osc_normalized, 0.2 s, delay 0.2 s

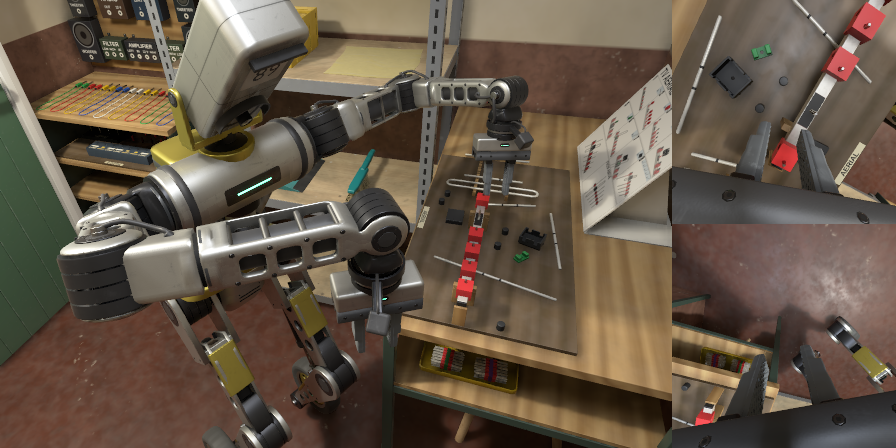R 455 -50 1011, 0 0 -100, -54 -84 0, 35. L 331 470 950, 14 -16 -98, -72 -69 0, 29. Base. Camera 743 -359 1547, -60 52 -61, 68 73 -5

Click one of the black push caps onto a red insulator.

[0.000, 0.000, 0.000, 0.000, 0.000, 0.000, 0.37, 0.071, -0.065, -0.158, 0.055, 0.104, 0.254, 0.48, 0.000, 0.000, 0.000]
